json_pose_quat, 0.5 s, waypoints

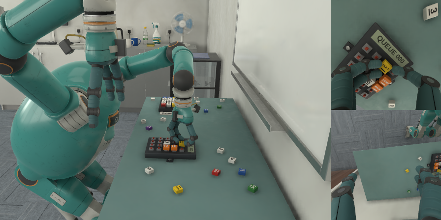R 311 -540 317, 0 0 -100, 0 100 0, 126, tips 0 -75 146, 12 74 147, -12 74 147. L 447 -138 37, 1 0 -100, 72 -70 0, 18, tips 0 20 129, 12 -15 130, -12 -15 130. Base. Camera 494 -1075 512, -11 93 -35, 99 12 0
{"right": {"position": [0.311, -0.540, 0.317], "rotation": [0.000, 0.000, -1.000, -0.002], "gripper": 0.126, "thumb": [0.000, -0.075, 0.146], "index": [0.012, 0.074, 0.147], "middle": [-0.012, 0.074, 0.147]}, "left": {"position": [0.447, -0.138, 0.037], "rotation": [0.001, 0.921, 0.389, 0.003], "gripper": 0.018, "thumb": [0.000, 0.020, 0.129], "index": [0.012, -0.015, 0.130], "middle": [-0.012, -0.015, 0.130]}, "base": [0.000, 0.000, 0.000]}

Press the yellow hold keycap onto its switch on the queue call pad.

{"right": {"position": [0.312, -0.540, 0.317]}, "left": {"position": [0.446, -0.137, 0.043], "gripper": 0.020, "thumb": [0.000, 0.021, 0.129], "index": [0.012, -0.016, 0.130], "middle": [-0.012, -0.016, 0.130]}}
